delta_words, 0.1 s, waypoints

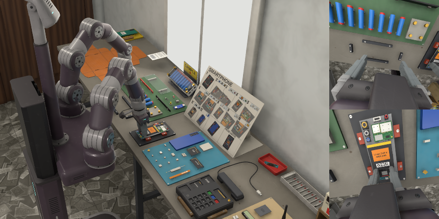R -105 1324 1692, 10 99 5, 47 0 -88, 31. L -201 1219 1950, 0 100 0, 46 0 -89, 94. Base. Camera 1354, 0 58 82, 100 0 0

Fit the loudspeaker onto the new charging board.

R down 13 near 1 ccw 1 close 31 L right 1 down 1 away 1 tipaway 0 B499501500
